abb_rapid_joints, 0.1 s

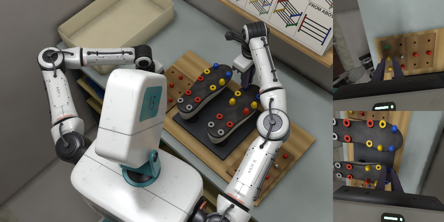R joints 107 5 -96 44 105 -99 -37, 590 -76 197, 0 0 -100, 97 -24 0, 16. L joints 106 53 -109 108 97 -81 -50, 439 250 64, 0 0 -100, 97 -24 0, 25. Torso joints 293. Base. Camera -190 -328 1344, 40 33 -85, 52 -85 -8
T_ROB_R: MoveAbsJ [106.6,5.1,-95.9,44.1,104.7,-98.7,-36.7], vmax, fine, tool0;
T_ROB_R: g_MoveTo 15.8;
T_ROB_L: MoveAbsJ [105.9,52.6,-109.2,108.1,97.4,-81.1,-50.3], vmax, fine, tool0;
T_ROB_L: g_MoveTo 25.0;
Set_torso [293.2];
Set_base [0.0,0.0,0.0];

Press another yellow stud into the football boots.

T_ROB_R: MoveAbsJ [106.1,5.5,-95.9,44.9,104.4,-98.2,-36.3], vmax, fine, tool0;
T_ROB_R: g_MoveTo 0.0;
T_ROB_L: MoveAbsJ [105.2,52.4,-109.4,107.9,96.8,-80.4,-50.3], vmax, fine, tool0;
